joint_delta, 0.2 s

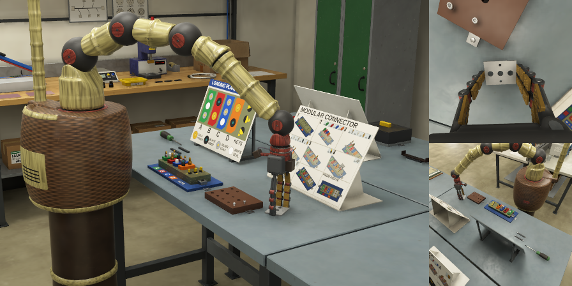R joints 71 63 23 46 0 48 4, 284 -722 19, -1 1 -100, 96 27 0, 71. Torso joints 411. Base. Camera -1179 -1857 725, 69 67 -26, 70 -72 0

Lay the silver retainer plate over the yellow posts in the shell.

R500497501502501500499488
